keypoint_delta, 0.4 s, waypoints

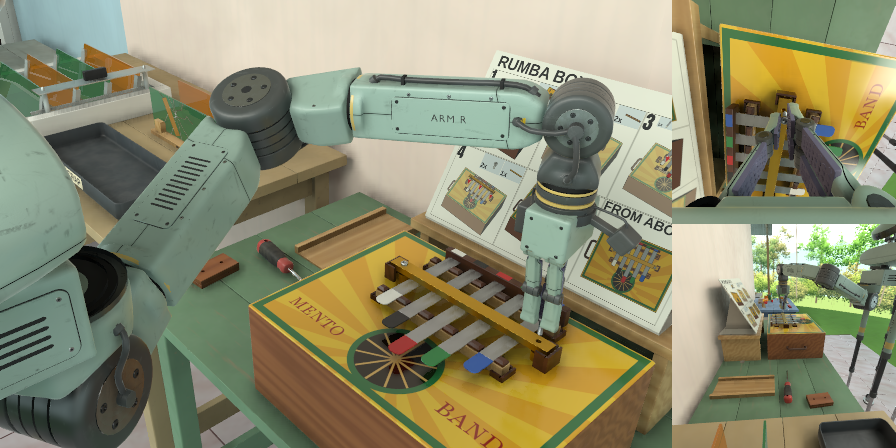R 250 500 659, 0 100 -1, -64 -1 -76, 7. Base. Camera 737, 0 50 87, 100 0 0

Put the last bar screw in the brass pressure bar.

R501510502495500495504501506 B500500500
